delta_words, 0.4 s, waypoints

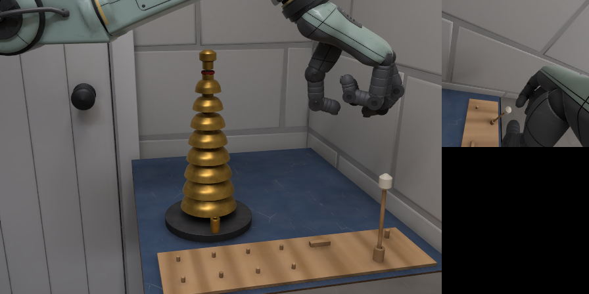R 185 174 651, 1 100 6, 96 1 -27, 15, tips 22 32 128, 23 80 130, 8 52 90, -13 48 80. Base. Camera 400, 0 32 95, 100 0 0

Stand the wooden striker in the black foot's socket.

R right 54 down 73 near 27 tipnear 3 ccw 6 open 1t500500500i500501500m500500500r500500500 B500500500
